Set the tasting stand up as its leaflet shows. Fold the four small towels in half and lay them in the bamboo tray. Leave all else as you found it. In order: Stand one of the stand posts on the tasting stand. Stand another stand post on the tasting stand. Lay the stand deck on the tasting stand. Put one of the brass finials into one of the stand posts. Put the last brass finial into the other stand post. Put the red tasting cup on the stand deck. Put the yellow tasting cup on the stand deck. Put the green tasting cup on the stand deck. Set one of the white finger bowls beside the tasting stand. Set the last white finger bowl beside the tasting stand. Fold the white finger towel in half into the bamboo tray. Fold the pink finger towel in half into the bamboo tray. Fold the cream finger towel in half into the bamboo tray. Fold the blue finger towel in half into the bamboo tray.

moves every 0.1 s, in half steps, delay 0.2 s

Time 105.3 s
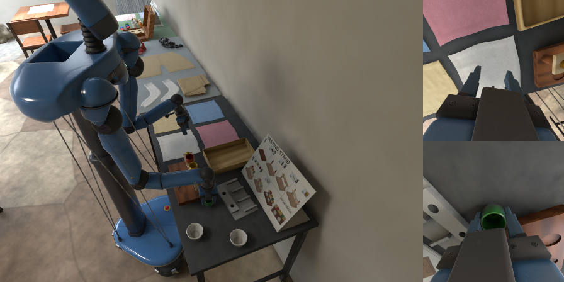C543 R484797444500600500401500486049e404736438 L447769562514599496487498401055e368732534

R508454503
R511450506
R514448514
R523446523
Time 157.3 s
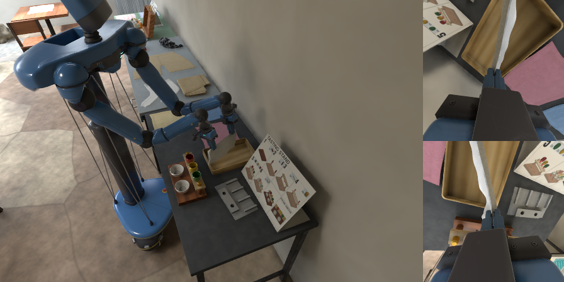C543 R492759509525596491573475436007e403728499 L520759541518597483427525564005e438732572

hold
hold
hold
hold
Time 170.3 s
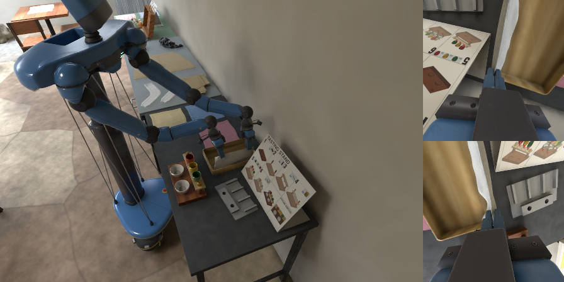C543 R504773506526594480532472410007e410721501 L544773521509596474467528590005e463705562

R491514524 L491516524
R491516524 L493516525
R491516524502500501500 L493516525
R491516524 L494516523
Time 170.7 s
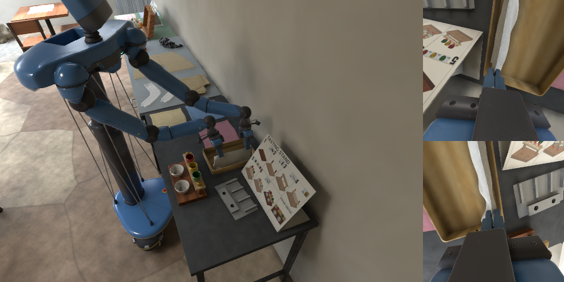C543 R502777512526594480532472410007e409722503 L542777526509596474467528590005e461710565

R491516524 L492516523
R492516523 L491516524
R492516523 L493518525502500501500
R492518523 L494518523
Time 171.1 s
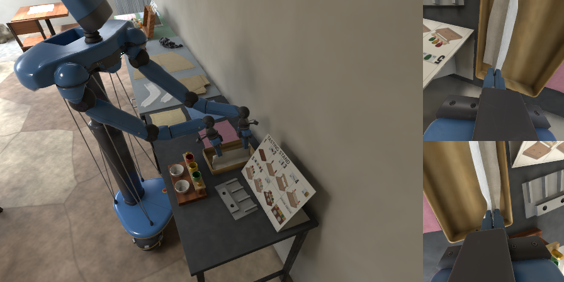C543 R500781517526595481533473410007e408722505 L540780532509596474467528590005e458714568

R492518523502500501500 L492518523
R492518523 L492520523
R492518523 L494518523502500501500
R492518523502500501500 L494516521
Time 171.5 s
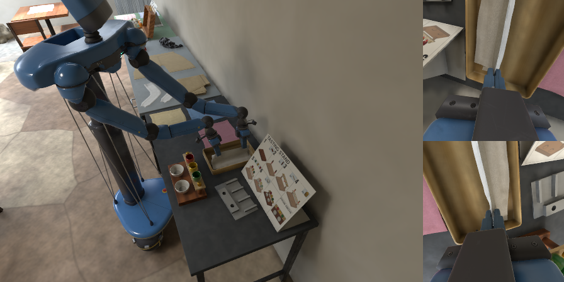C543 R498785522526595482533473409007e408722507 L539785537509596475467527591005e457716570

R492518521 L492518521503500499500
R492518521504502501500 L492518521504500499500
R491516520 L493518519
R493516519504500501500 L495518519504502501500
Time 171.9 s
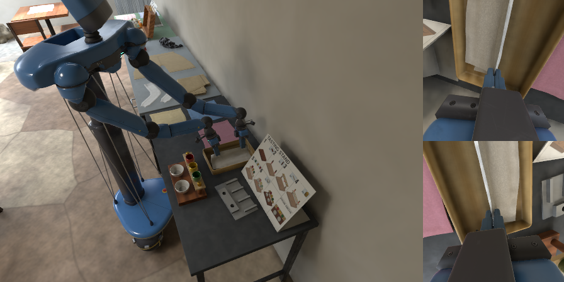C543 R497789527525595483533475409007e408721509 L537789542509597477467525591005e455718572

R493518519504500501500 L495518519
R493516519504500501500 L495516519504500501500
R494514517504500501500 L493516519
R494512517504500501500 L494512517504500499500
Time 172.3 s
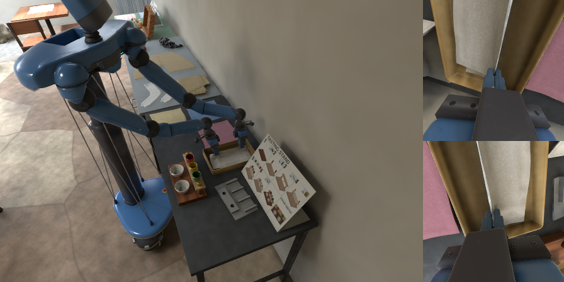C543 R495793531524596485533478408007e409720511 L536793546507597479467522592005e455719574

R492512516506500502500 L495510515506500500500
R493510514506500502500 L495510513506500502500
R496508511504500501500 L497508514504500501500
R497506509504500499500 L498506512504500501500
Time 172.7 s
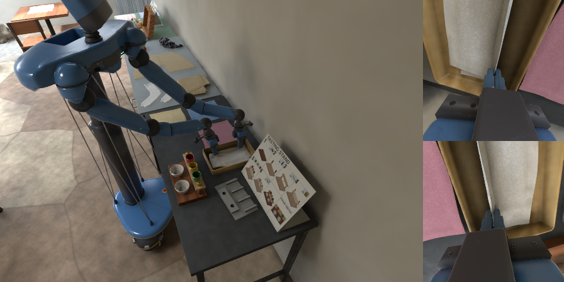C543 R494796535523597488534481408007e409719512 L535796549506598482467519592005e455719574

R498502506
R497502503 L499500502
R497500501
hold
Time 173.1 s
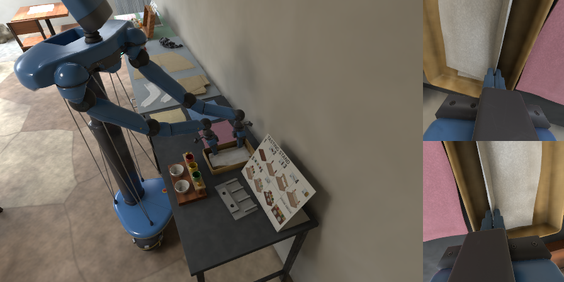C543 R494797536523597490534483407007e409719512 L534797551506598484467517593005e455719575

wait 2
L500500500501500498508
hold
R500500500501500503504 L500498500502500501510
R500498500 L501496498502500501506
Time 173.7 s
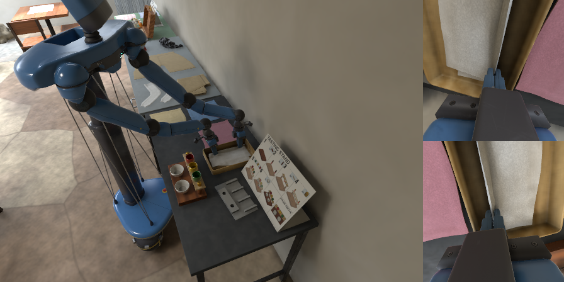C543 R494797536523597490534483407007e409719512 L534797551506598484467517593005e454720575

R501498498 L501498498500500500500
R501498498500500500497
R500498500
hold
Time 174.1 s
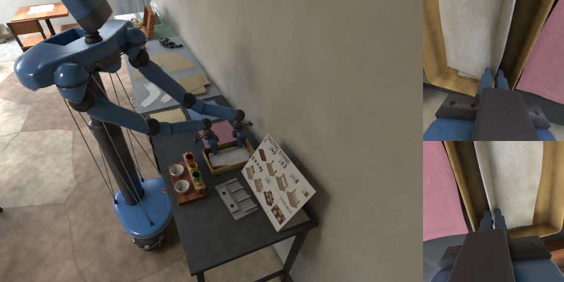C543 R494797536522597491534483407011e409718512 L534797551506599484467517593011e455719574

hold
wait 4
R500500500500500500505
hold
hold
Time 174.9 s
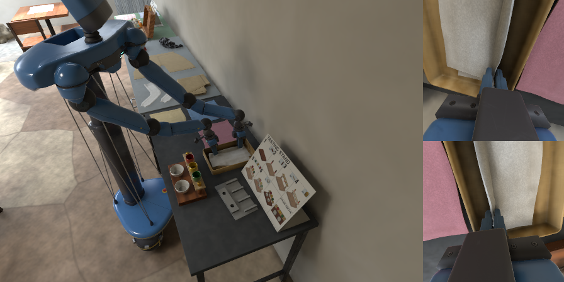C543 R494797536522597491534483407008e410718512 L534797551506599484467517593011e455719574

hold
R498498499500500500497
hold
hold
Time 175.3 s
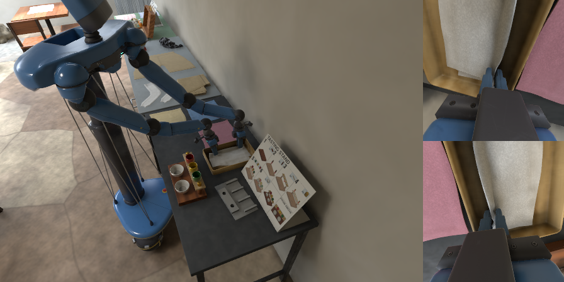C543 R494797536522597491534483407013e409718512 L534797551506599484467517593011e455719574

R500500500
hold
hold
hold
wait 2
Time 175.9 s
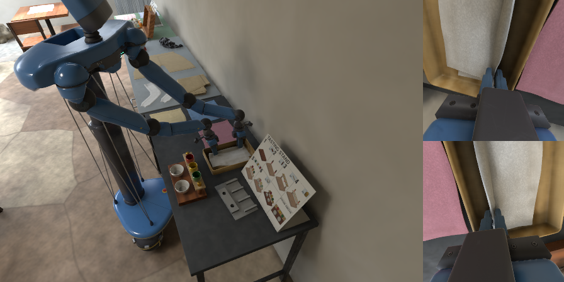C543 R494797536522597491534483407010e409718512 L534797551506599484467517593011e455719574

hold
hold
hold
hold
hold
hold
hold
hold
hold
hold
hold
hold
hold
hold
hold
hold
hold
hold
hold
hold
hold
hold
hold
hold
hold
hold
R500500500500500500508 L500498500500500500508
R500498500
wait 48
R500500500501500498506 L500498500500500500506
R501498498
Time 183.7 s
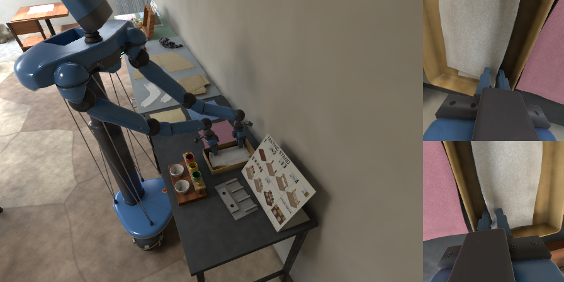C543 R494796536522597491534483407018e409718512 L534797551506599484467517593019e455719574

R499498497
hold
hold
hold
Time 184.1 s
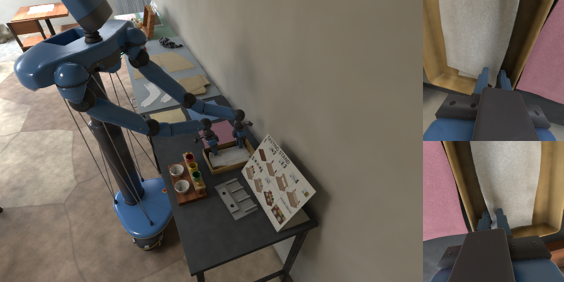C543 R494796536523597491534483407024e409719512 L534796551506599484467517593025e455719574

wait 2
R500498500 L501498498
R500496500 L500496500
R499490502 L497490501
R497484503 L497484501
R497480503 L499480502
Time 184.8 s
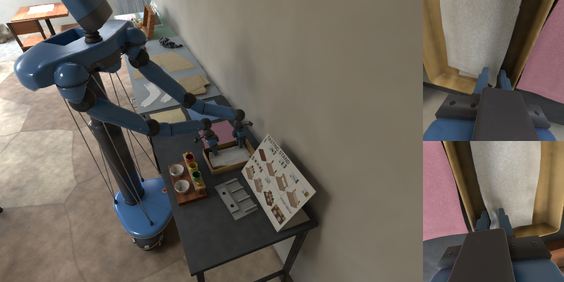C543 R494795536523597491534483407024e409720512 L534795551506599484467517593025e454720574

R499476504 L499476504
R499474504 L498474506
R499474504 L499474504
R499472504 L499472504
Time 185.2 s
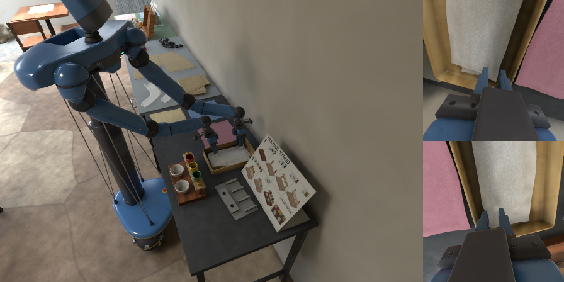C543 R493790537523597491534483407024e407721512 L534790551506599484467517593025e453721575

R499466504497502501500 L498466506
R498460506 L498460506498500499500
R497454508498500499500 L496454505496500499500
R497456508496500499500 L495454507
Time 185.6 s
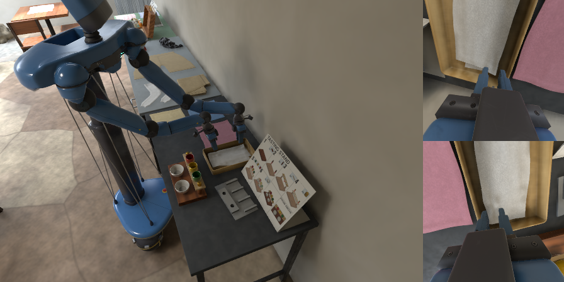C543 R493783538523597490533482407024e407721512 L534783552506598484467518593025e451723576

R497462508 L498462506498500499500
R499474504498500499500 L499474504
R500486500 L499488502497500501500
R500496500 L500496500
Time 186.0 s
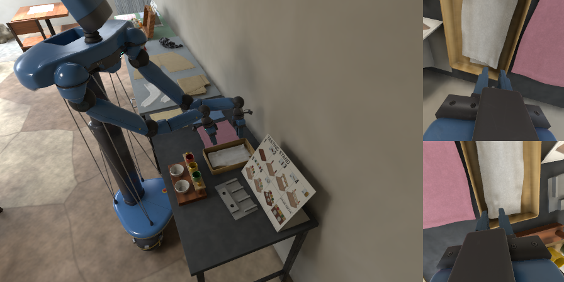C543 R493775539524596488533480408024e406721513 L533775554507598482467519592025e450724577

hold
hold
hold
R498496493502496501500 L501500498502500501500
R498492482503492503500 L501502496502500501497
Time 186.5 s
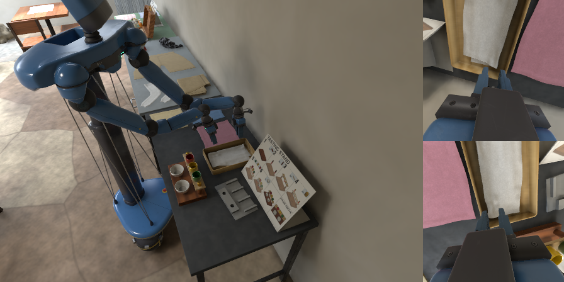C543 R493774539523596488533480408024e406721513 L533774554507598481467520592025e451723577

R497486467504488506500 L503506492504500501500
R494482457508484507500 L502508488506500502500
R494480451510482508500 L504508484506500502500
R495480449509482510500 L504506484504500499500
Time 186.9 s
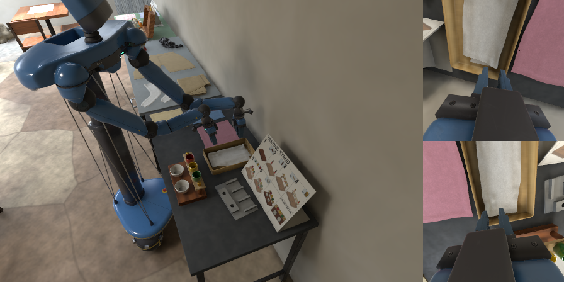C543 R492772534521597492540484410024e406723508 L534775553505598483467518593025e452722576

R495478449507482509500 L505508487504500501495
R494478451507482509500 L504512489506500502494
R495482456507482509500 L504516489
R497482461508486507500 L502524488504500501500
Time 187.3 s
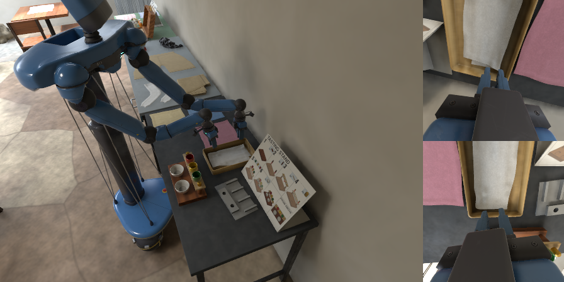C543 R491767523515599502554493416024e407724501 L535777549504599487466514593016e454719573

R497488473504492506500 L502530490
R498494487501496503500 L502534490
L502536490
L502536490502500501500
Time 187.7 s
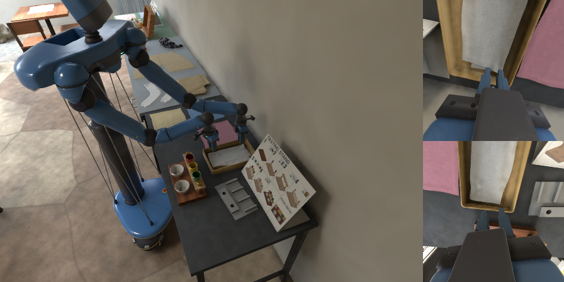C543 R491764515510599507561500421024e408724497 L535783547503599489466511593016e456717571

R497500501 L502534490
L503532491
L502526494
L501518498
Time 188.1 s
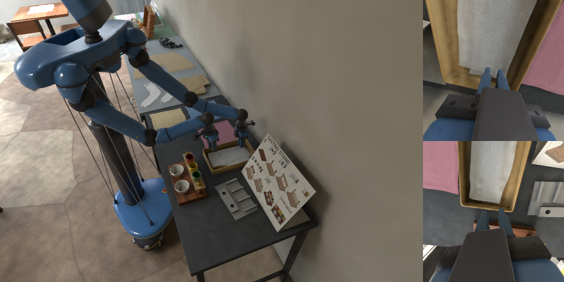C543 R490764515510599507561500421024e408724497 L536792545503599490466510594016e460712569

L501514498
R500498500500498500500 L500512500
L500510500
L500508500
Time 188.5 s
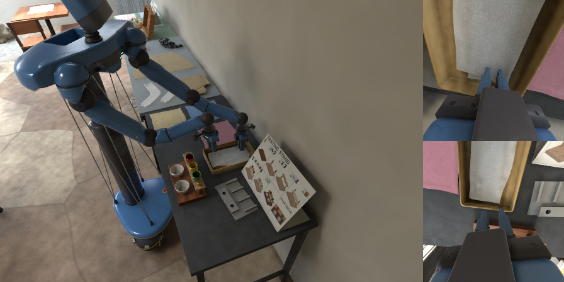C543 R490764515510599507562500421024e408724497 L536796544503599490466510594016e462709568

L500508500
L500506500
hold
L497504501
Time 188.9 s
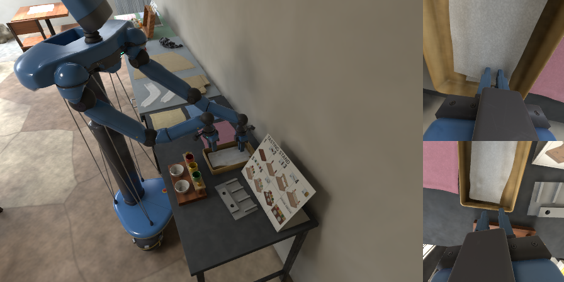C543 R491764515510599507562500422024e408724497 L536798544503599490466510594016e465706568

hold
L500502500
hold
hold
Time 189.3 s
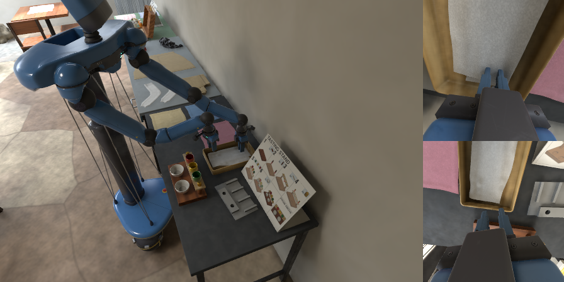C543 R490764515510599507562500422024e408724497 L536798544503599490466510594016e465705567

L499502502
L499502504
L499502508
L498502512
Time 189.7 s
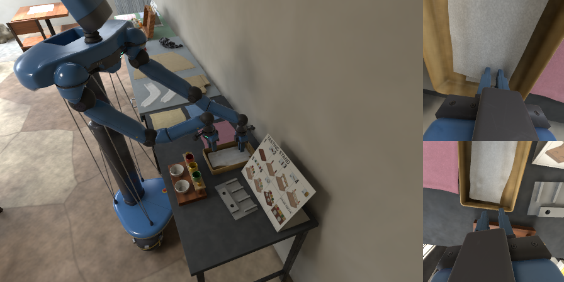C543 R490764515510599507562500422024e408724497 L536798544503599490466510594016e465705568

L500502513
L500502513
L498502510
L499502508
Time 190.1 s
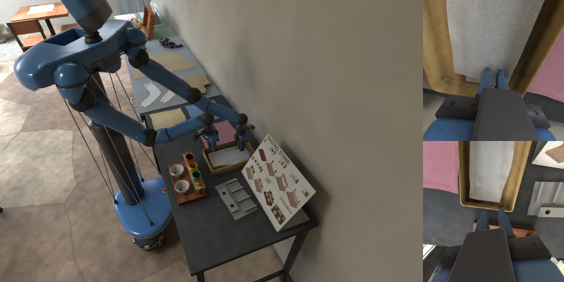C543 R490764515510599507562500422024e408724497 L536798546503599490466510594016e464707569

L500502506
L499502504
hold
hold
